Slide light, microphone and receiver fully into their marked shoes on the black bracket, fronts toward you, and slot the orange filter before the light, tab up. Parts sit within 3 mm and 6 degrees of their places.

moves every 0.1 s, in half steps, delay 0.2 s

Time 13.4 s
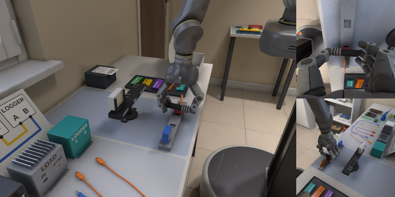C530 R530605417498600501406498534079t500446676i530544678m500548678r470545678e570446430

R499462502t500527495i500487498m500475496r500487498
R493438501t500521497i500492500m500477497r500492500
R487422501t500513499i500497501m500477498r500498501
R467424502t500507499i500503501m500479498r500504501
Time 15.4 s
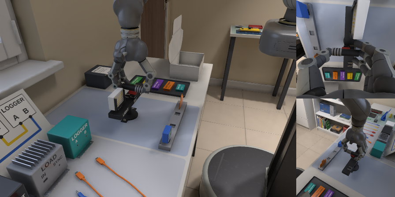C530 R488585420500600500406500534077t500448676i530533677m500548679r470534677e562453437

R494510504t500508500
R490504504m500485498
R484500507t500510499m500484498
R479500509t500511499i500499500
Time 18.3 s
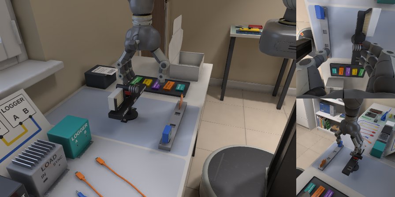C530 R500575415501600499406502533096t500439676i530558678m500558678r470558678e572442436

R527530407501502503500
R516532407501502503500
R514532413500500504500
R518534423
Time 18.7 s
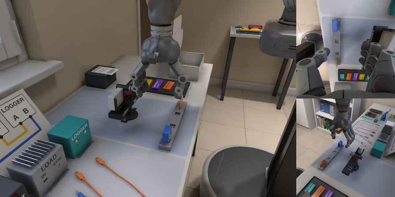C530 R511580398499600501406499534096t500439676i530558678m500558678r470558678e575441426

R520528445
R520522471499500502500
R513510490
hold
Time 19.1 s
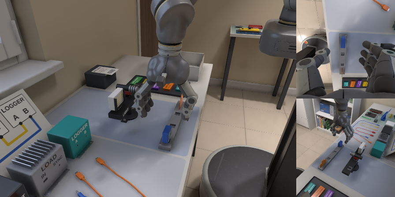C530 R515587381498600501406497534096t500439676i530558678m500558678r470558678e575446416

hold
hold
R500508500t500508500i500491500m500492500r500492500
R500516500t500512500i500488500m500488500r500488500
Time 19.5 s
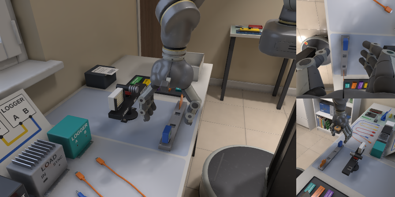C530 R516589380497600501406497534096t500439676i530558678m500558678r470558678e575446414

R498526499i500488500m500488500r500488500
R498534499t500508500i500488500m500488500r500488500
R499538502t500511500i500488500m500488500r500488500
R501538503t500511500i500488500m500488500r500488500
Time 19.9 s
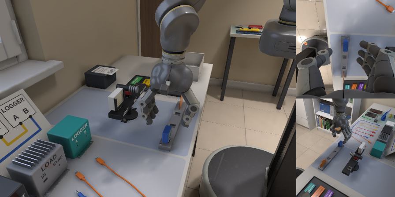C530 R516592380497600501406497534077t500448676i530548678m500548678r470548678e574448414

R500534500t500512500i500488500m500488500r500488500
R500532500t500512500i500488500m500488500r500488500
R500530500t500513500i500488500m500488500r500488500
R502528501t500513500i500488500m500488500r500487500
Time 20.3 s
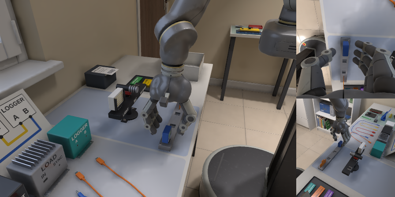C530 R516600380497600501406497534052t500459676i530534678m500534678r470534678e570453412

R500522500t500513500i500494500m500490500r500494500
R500516500t500511500i500495500m500495500r500494500
Rt500506500i500496500m500496500r500496500
Rt500502499i500498500m500498500r500498500
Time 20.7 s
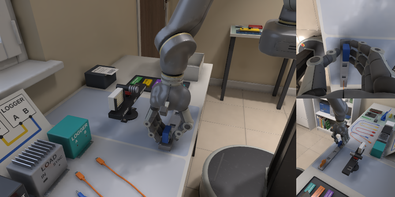C530 R516606380497600501406497534024t500474676i530521678m500520678r470520678e568457410

R499500502t500506497i500497499m500495498r500497498
Rt500511495i500495498m500492497r500495498
R500500500t500510496i500496498m500493497r500496498
Rm500492497r500497499
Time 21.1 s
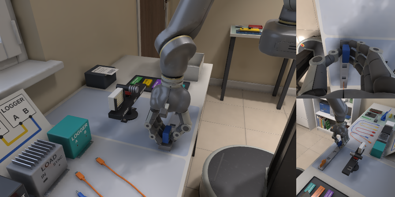C530 R516607380497600501406497534017t500479676i530518678m500519679r470517678e567458410

R502488501t500509497i500498499m500491497r500497499
R502468501t500511496i500497499m500489497r500496499
R501440503
R499416508
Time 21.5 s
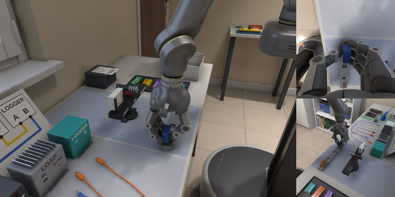C530 R516607380497600501406497534015t500481675i530515677m500519678r470515677e568457410

R496410526502500501500m500489496
R496422552t500509497
R494448578502500501500
R491476598501500503500r500497499
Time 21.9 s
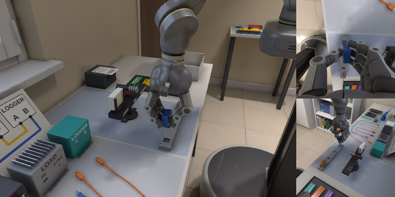C530 R516590383496600501406496534015t500481675i530515677m500519679r470514677e574447415

R490492606501500503500t500509497i500498500m500490497
R491498608501500503500t500508497r500498499
R491500608503500503500
R491500608i500499499
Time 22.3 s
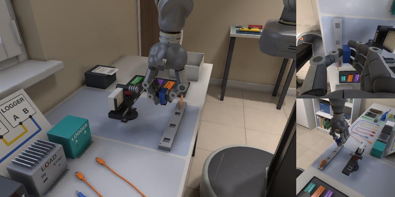C530 R514583402494600502406494534015t500481675i530515677m500519678r470514677e578439426

R483500605501500503500t500507498
R469500598501500503500
R450502581i500499500
R429506558502500501500m500491497r500499500
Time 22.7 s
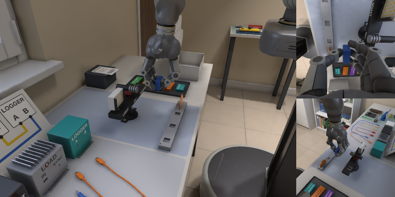C530 R511583426492600503406491533015t500480675i530515677m500519679r470514677e577437437

R432514535
R451520519
R475518509
R490508503t500506498
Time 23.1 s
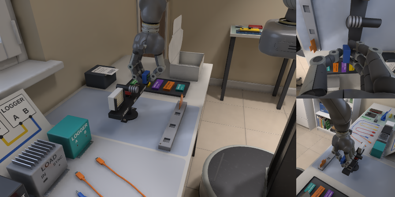C530 R498585439492600503406491533015t500480675i530515677m500519679r470514677e570443444

hold
Rt500505498i500500499
Ri500501500m500492497
R502504501499500502500
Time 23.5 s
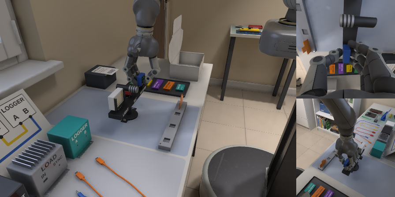C530 R495587441491600504406491533015t500480675i530515677m500519679r470514677e567446445

R503510499t500506498i500499500m500491497
R500512500499500502500t500507498
R495506502501500503500i500498500
R488502504500500504500r500498499
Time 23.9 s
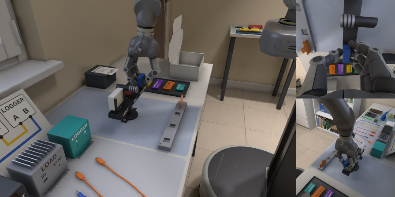C530 R495588441490599503406490533015t500480675i530515677m500518678r470514677e567446445

R483502506501498507500i500499500
R479502509503500508500
R482502508501500507500
R485502505t500505499r500499500
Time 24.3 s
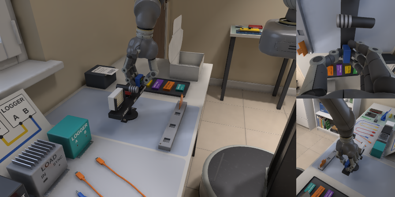C530 R493589441487599504406487533015t500480675i530515677m500518678r470514677e566446445

R490502504501500503500
R495502502502500501500
hold
R497502501i500501500m500492497
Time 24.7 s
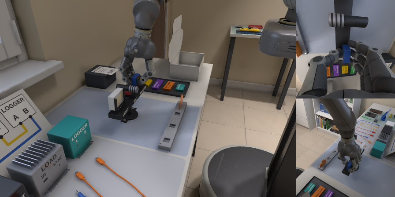C530 R489589443484599505407483533015t500480676i530515677m500518678r470514677e566447444

Rt500505499r500500499
hold
Rt500502499m500496499r500501500
R497500501t500501500i500499500m500500501r500500501
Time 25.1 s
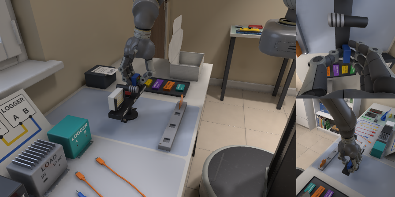C530 R489589442484599505407484533015t500479676i530515677m500518678r470514677e566447444

Rt500499500i500501500m500502500r500501501
Rt500497500i500503500m500503499r500503500
R500498500t500496500i500504500m500504499r500504500
R500494500t500492499i500509500m500508499r500510500
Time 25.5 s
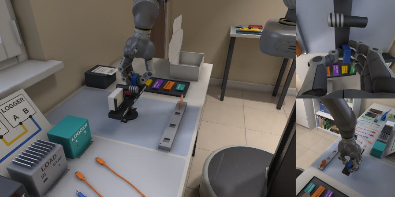C530 R489589443484599505407483533018t500478676i530516677m500519679r470515677e566447444

R500484500t500491500i500510501m500508500r500511501
R502468501t500494500
R510452497t500498500m500502500r500505500
R523444492i500502500
